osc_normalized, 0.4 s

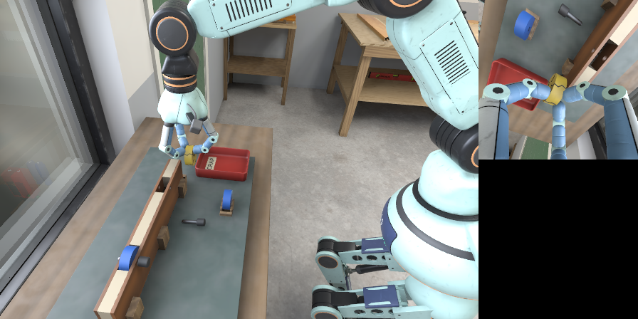R 535 173 131, 0 0 -100, 98 18 0, 17, tips 0 -20 132, 12 8 131, -12 8 131. Base. Camera 298 625 508, 20 -76 -62, -96 -28 4

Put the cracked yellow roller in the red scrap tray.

[-0.185, -0.489, -0.155, 0.000, 0.000, 0.000, 0.97, 0.000, 0.000, 0.000, 0.006, -0.002, 0.006, -0.007, -0.001, 0.006, 0.000, 0.000, 0.000]
